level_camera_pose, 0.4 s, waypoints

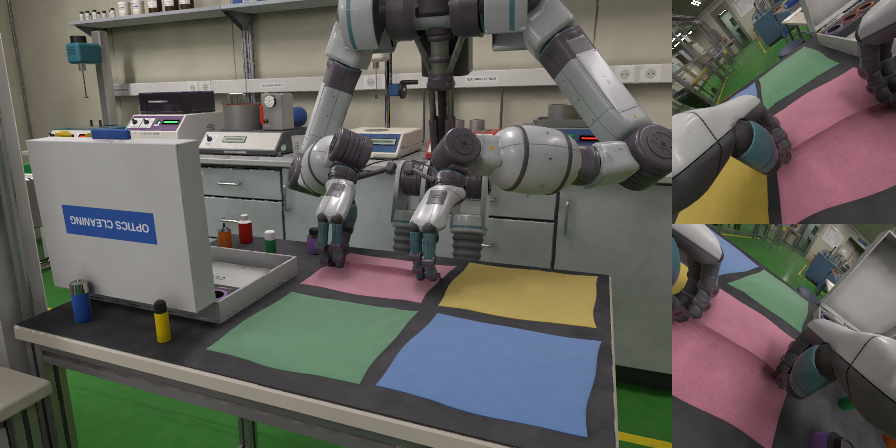R -5 358 1105, -2 100 -3, -42 -3 -91, 0, tips 23 50 151, 30 69 154, 6 69 153. L 169 358 1013, -2 100 -2, 43 3 90, 0, tips 22 -52 151, 29 -70 154, 5 -69 153. Base. Camera 377, -1 25 97, 100 3 0
R499590526498600497458497409000t500500500i500500500m500500500 L542589503498600498543503590000t500500500i500500500m500500500 B500500500

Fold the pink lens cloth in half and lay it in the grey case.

R499589526498600497458497409000t502520492i499485494m500494498 Lt502482493i500515494m501505498
